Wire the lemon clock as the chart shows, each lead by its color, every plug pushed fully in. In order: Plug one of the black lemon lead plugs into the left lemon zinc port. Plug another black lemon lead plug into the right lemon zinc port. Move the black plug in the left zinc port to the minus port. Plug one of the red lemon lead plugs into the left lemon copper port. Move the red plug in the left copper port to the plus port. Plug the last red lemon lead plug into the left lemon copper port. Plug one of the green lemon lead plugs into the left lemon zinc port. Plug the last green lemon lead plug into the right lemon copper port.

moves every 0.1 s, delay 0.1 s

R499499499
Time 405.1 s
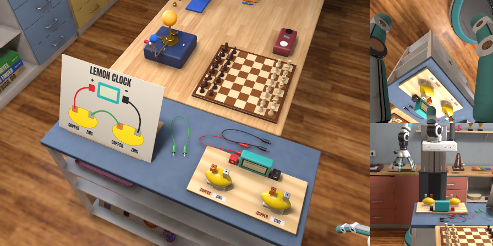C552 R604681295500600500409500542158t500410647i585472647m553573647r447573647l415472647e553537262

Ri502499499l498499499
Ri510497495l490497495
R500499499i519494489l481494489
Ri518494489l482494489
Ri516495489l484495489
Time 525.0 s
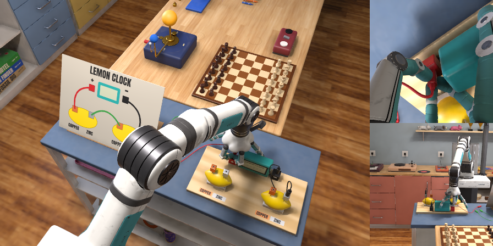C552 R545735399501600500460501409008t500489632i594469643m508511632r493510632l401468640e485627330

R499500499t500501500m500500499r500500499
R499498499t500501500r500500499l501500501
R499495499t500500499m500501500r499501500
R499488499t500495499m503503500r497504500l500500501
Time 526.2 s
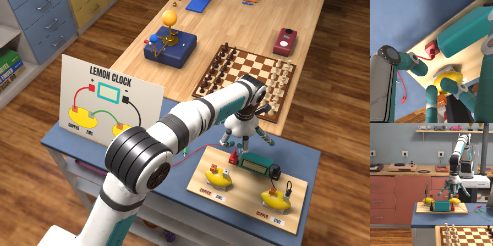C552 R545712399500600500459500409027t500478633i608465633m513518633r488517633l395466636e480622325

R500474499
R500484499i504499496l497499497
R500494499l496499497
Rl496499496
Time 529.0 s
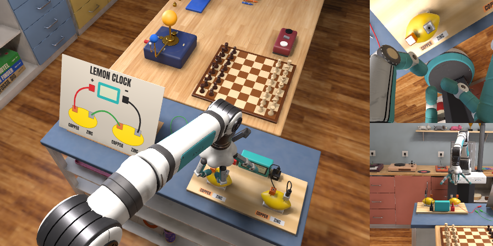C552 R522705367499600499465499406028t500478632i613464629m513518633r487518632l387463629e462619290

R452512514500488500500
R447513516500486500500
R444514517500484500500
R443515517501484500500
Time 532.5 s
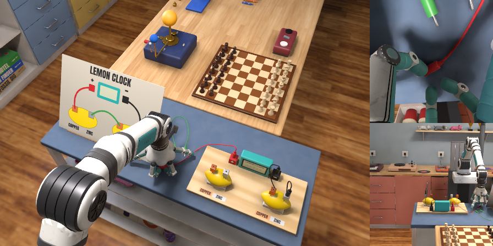C552 R481747393500600499512499401028t500478632i613464629m513518633r487518632l387463629e451631311

R501506499t500505500m497496500r503496500
Rm497496500
R500500499t500504500m497496500r503496500
Rt500504500m497496500r503496500
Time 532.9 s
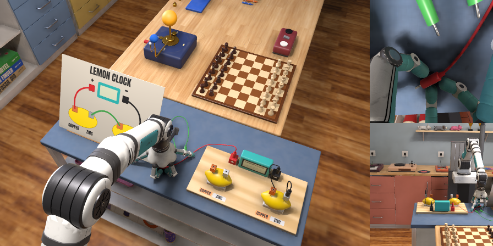C552 R481751394500600500512500401020t500482632i613464629m510514632r489515632l387463629e452633313

Rt500504500m497496500r503496500
Rt500504500m497496500r502496500
Rt500499500m501500500r499500500
Rt500505496i498500502m498496496r502496496l502501502
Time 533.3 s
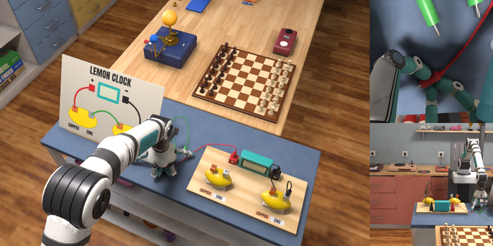C552 R481751394500600500512500401012t500485633i613464629m508511633r492512633l387463629e452633313

Rt500510491i495501504m495492492r506492492l506502505
Rt500514489i494502505m492489490r508489490
Ri494502505r507490492l506502505
Ri494502505l506502505
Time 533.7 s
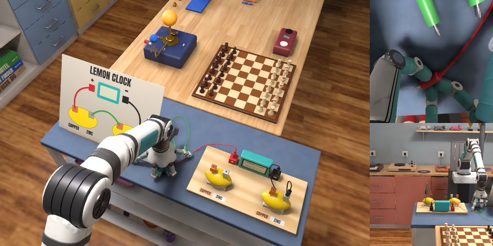C552 R481751394500600500512500401009t500487631i609465632m507510631r493510630l391465632e452633313

Ri494502505l506502505
Ri494502505r507490492l506502505
R500499498i494502505l506502505
R500492498
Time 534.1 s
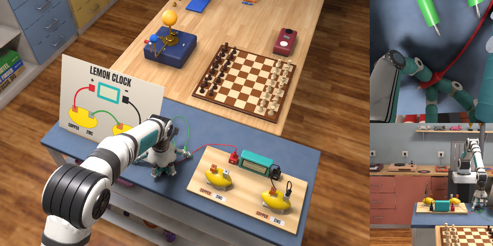C552 R481751394500600500512500401009t500487631i607465634m507510631r493510631l393465634e452633313

R501484499i494502505l506502505
R503472498501499500500i494502504l506502504
R506464496504499499500
R513464491513496495500
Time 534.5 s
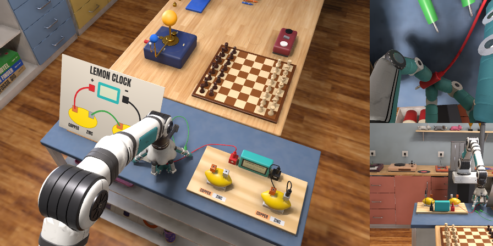C552 R482742394500600501513501401009t500487631i599468640m507510631r493510631l400468640e451628308

R520468486523492492500i497501502l504501502
R524473482528490487500i496501502l505501503
R525479481529490482500
R523483482527490479500t500513490l504501502
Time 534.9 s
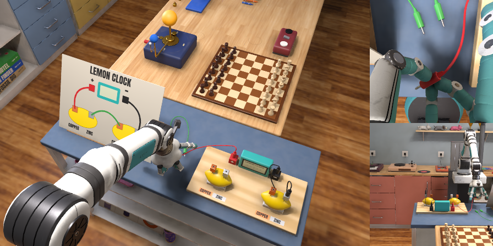C552 R489731390511595530524526407009t500487631i596469642m507510631r493510631l404469642e448616293

R523485483525492476500i497501501l502501501
R522486484522493474500
R520487485519494473500i496501502l502501501
R522488485517497472500
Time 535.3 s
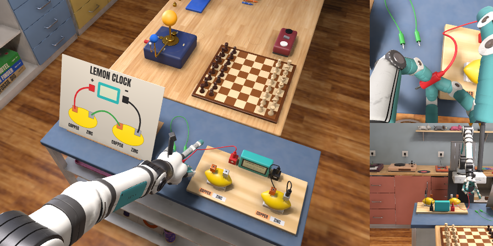C552 R499724383534570563549544425009t500487631i592470644m507510631r493510631l408470644e444609279

R523487485515499469500
R525486485513501466500
R528486486511504466500
R531486488510506466500
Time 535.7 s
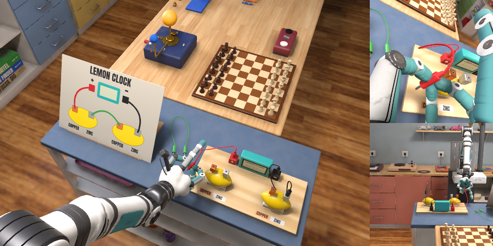C552 R509717377555534576569532435009t500487631i590471645m507510631r493510631l409470645e447610281

R531490497508506473500
R530497509505505483500
R524501516503503491500
R517503515
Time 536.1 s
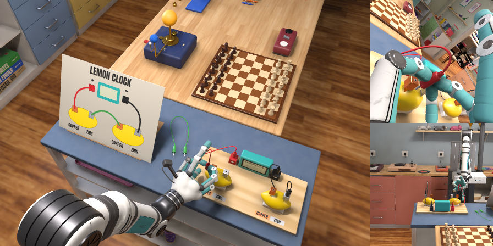C552 R524712377569502573572510432009t500487631i589471645m507510631r493510631l410471645e458620295

R509502509
hold
R501499499
hold
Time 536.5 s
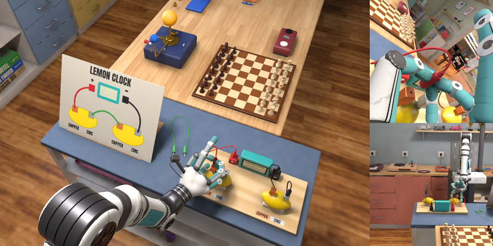C552 R527713381569500572572510431009t500487631i589471645m507510631r493510631l410471645e459622297

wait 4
R500500499
R500503499
R499505499500501500500
R499505499
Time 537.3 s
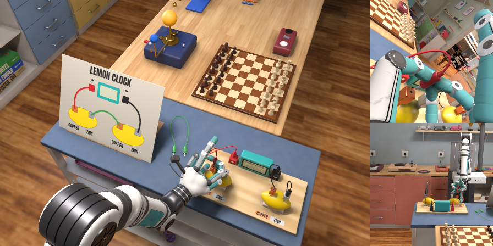C552 R527714380569500572572510431009t500487631i589471645m507510631r493510631l410470645e460623298

R500505499
R501505499
R500505499499500499500
R500505499
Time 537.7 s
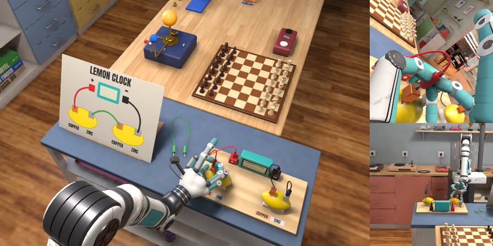C552 R527716381570500572571510431009t500487631i589471645m507510631r493510631l411469645e460624299

R500505499499500499500
R501506499498500499500
R501506499
R501505498499500499500
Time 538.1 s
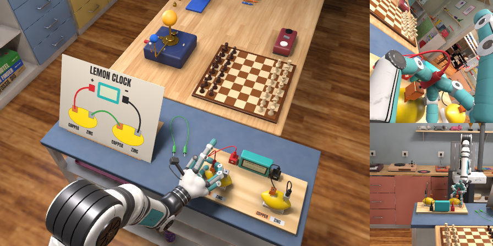C552 R527718381570500572572508431009t500487631i589471645m508509631r494511631l410468645e461625300

R501499499500500500500
R501498499m491491491r504490492l500502500
hold
hold
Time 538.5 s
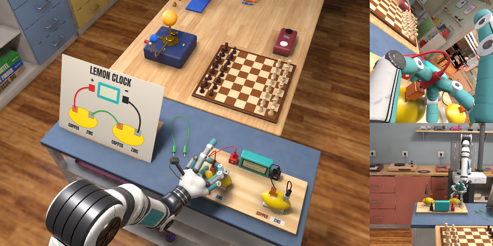C552 R527718381570501572572508431009t500487631i589471645m507510631r494510631l409469644e460625300

hold
hold
R501500498
R501501497500499499500
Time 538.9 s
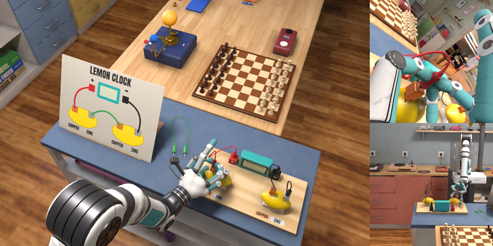C552 R527718381570500572572508431009t500487631i589471645m507510631r494510631l409469644e461625300

R501503497
R501505498499500498500
R501507498498500498500
R501509498
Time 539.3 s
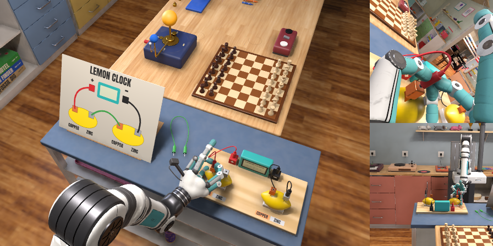C552 R527718381569499572572506431008t500487631i589471645m507510631r495510630l409468644e461626301

R501510498m492490491r503490493l502503501
R501509498
R501510498
R501512498r505490492
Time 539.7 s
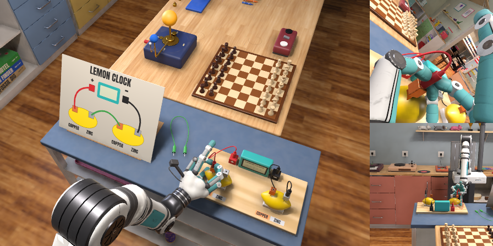C552 R527719381569498572572506431008t500487631i589471645m508509631r495510630l411471645e462627301

R501513498
hold
hold
R501510498
R501504498499500500500t500512491m491491492r502491493
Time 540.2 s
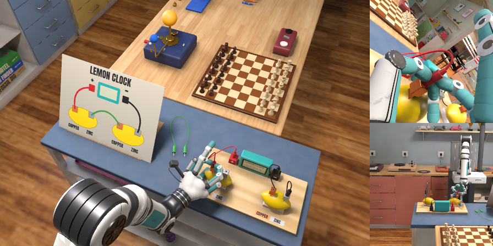C552 R527720381569498572572506431008t500487631i589471645m509509631r497510630l411471645e462628302

R501498498500500499500t500509493m493493494r502493495
R501497498t500503498m498497498r501498498
Rt500499500m501500500r501500500
Rr501501500
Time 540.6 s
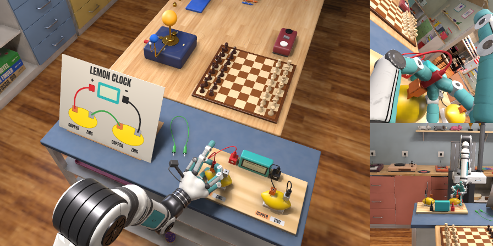C552 R527720381569498572572505431009t500487631i589471645m508509631r496510631l411471645e462627301

R501497499t500501499r501500499
R500495498t500501499
R498492496t500500499m501501499r500501499
R495489493t500495499i502500499m503504499r497504499l499500500
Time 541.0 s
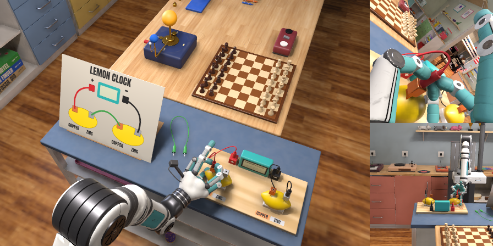C552 R527719380569498572572505431012t500485632i589471645m510510632r496511631l410470644e462627301

R492488489t500498499i508498496m501502500r497502500l495499497
R488488485t500495501i510497495m502504501r495504501l493499497
R486487483t500496501i513496492m502505501r495504502l489498493
R486488485i511496492r495504501l484496489
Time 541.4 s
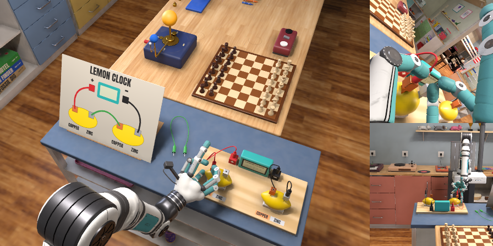C552 R522714375569498572572505431020t500481631i597468641m512513632r492514631l403468641e459622297

R488488489499499499500t500498501i509497493m501503501r496503501
R490486494492498496500i509497492l491497493
R491483500483497492500i507498494
R491482505476496488500
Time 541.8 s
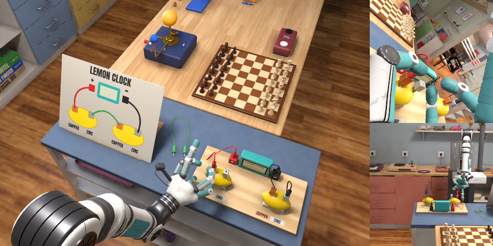C552 R517707372567503574574492433028t500478633i610464632m513517633r487518632l388464630e452614287

R493482509472494485500
R493484512470491483500l500500499
R492487513469489483500i501500499
R492490513468487483500
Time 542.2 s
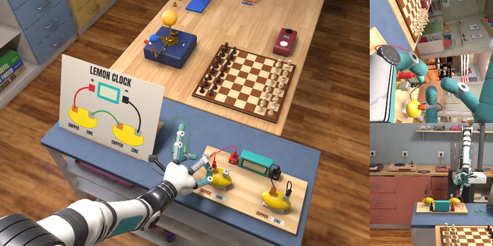C552 R514702377562518576574454451028t500478633i612464630m513517633r487518632l389464631e446609278

R493492513468485483500l496499496
R493494513469483483500l496499496
R493495513470482483500
R493497513471480483500l496498496
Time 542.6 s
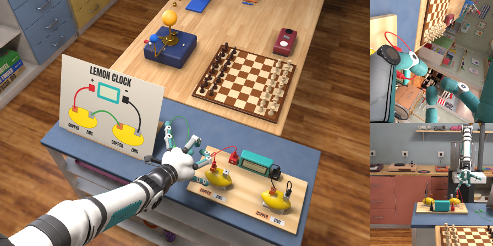C552 R510700383552540575564423497028t500478633i613464629m513517633r487518632l390465632e441606271

R494497512472479484500
R494498512473477485500
R494499512474476487500l498499498
R495500510478479489500l499500499
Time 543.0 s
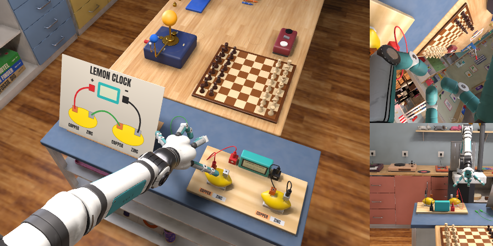C552 R507700389540560569537420547028t500478633i613464629m513517633r487518632l388463629e440606271

R495501508482481491500
R496501507484482493500
R496501508483478492500
R495504510480473491500
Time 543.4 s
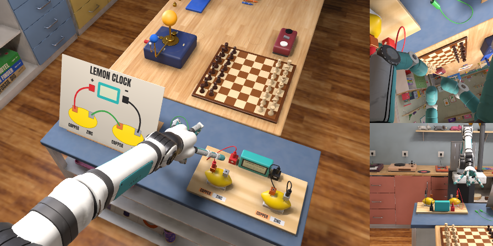C552 R505701393528575559504437578028t500478633i613464629m513517633r487518632l388464630e443608276

R495506511479470492500
R496507510479468493500
R496508509480467494500
R496510509481467495500
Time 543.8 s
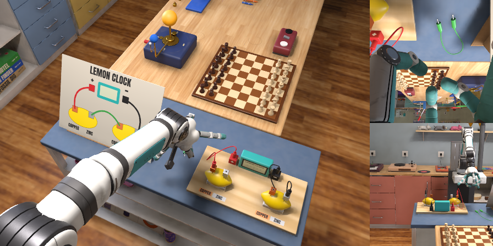C552 R502705397512590543460465585028t500478633i613464629m513517633r487518632l388464630e449613287

R496512508483466497500
R497513508483465499500
R498514507485467500500
R498516506487469501500
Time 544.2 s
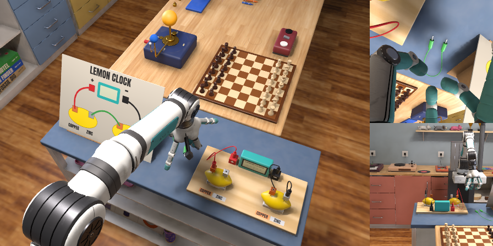C552 R501710400500597524425484564028t500478633i613464629m513517633r487518632l388464630e454620297

R498514505489473502500
R498513504491478503500
R498510503494483502500
R499508502496488502500
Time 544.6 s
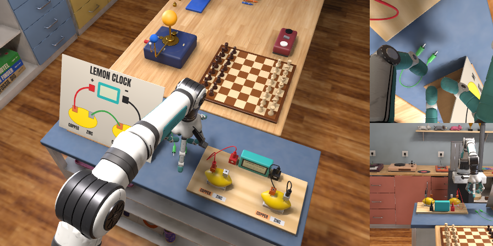C552 R499717403490599505406489532028t500478633i613464629m513517633r487518632l388464630e460634310

R499504501498494501500
hold
hold
hold
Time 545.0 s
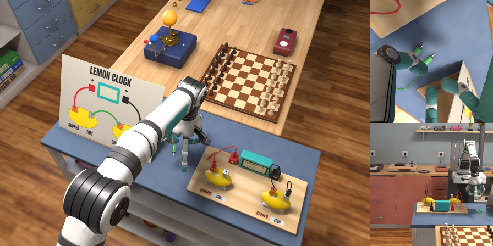C552 R499719403489599503404489526028t500478633i613464629m513517633r487518632l388464630e461636312

hold
B505500500
B516500500
B526500500
B529501500
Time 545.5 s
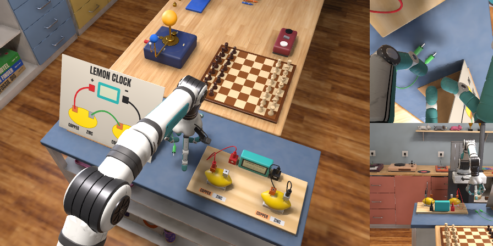C552 R500718405489599503404489527028t500478633i613464629m513517633r487518632l388464630e462636314

B525501500
B514500500
R500496496501499500500
R500497496
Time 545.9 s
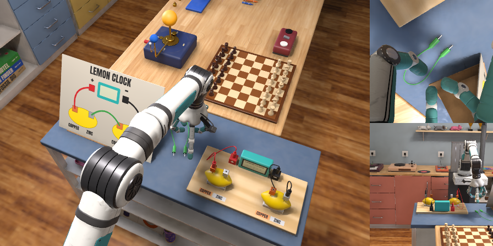C552 R504719416489599503404489527028t500478633i613464629m513517633r487518632l388464630e466636324

hold
hold
hold
hold
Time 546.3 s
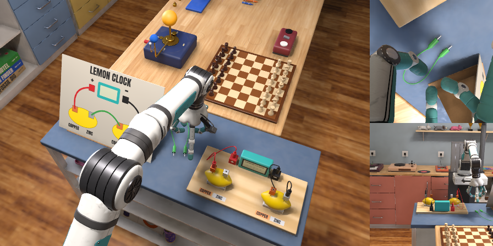C552 R504719414489599503404488526028t500478633i613464629m513517633r487518632l388464630e466636323

hold
R499507498t500503500m498498500r501498500
R498516498t500502499m499499499r500499499l499500499
R496526497500499500500t500505497i497501503m497496497r502496498l501500501
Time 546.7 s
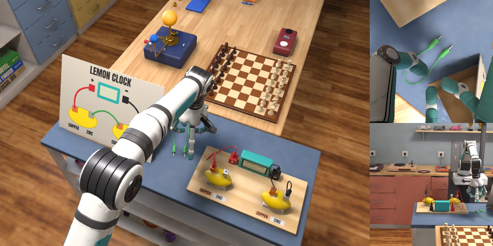C552 R504720414489599503404489526027t500478633i613464629m513517633r487518632l388464630e466636323

R495533497t500501500i500499500m499499500r501499500l499499498
R495540496500499501500t500502499i499500501m498498499r501498499l499500499
R495544496500499501500t500499502i501499499m500501502r500501502l498499498
R496540497r500500501
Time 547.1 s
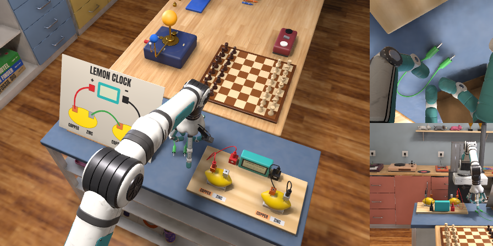C552 R502734414488599503404488525022t500481631i612464630m511515632r489516631l390464632e466639325

R497532498m501501501l496499496
R499522498l498499498
R500514498l498500498
R501506499
